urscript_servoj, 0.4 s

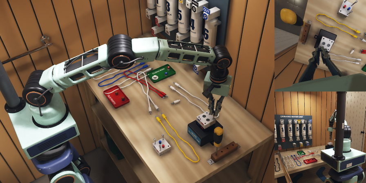R joints 34 59 12 50 -10 72 -60, 616 -324 1015, 0 0 -100, -58 81 0, 7. Torso joints 444. Base. Camera -32 -977 2037, 31 64 -70, 86 -50 -9
servoj([0.5892, 1.0364, 0.2018, 0.8657, -0.1792, 1.2525, -1.0536])
rq_move(241)
set_torso([0.444])
set_base([0.000, 0.000, 0.0000])

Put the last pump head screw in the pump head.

servoj([0.6730, 0.8028, 0.2409, 1.2559, -0.1919, 1.1028, -1.0099])
rq_move(255)
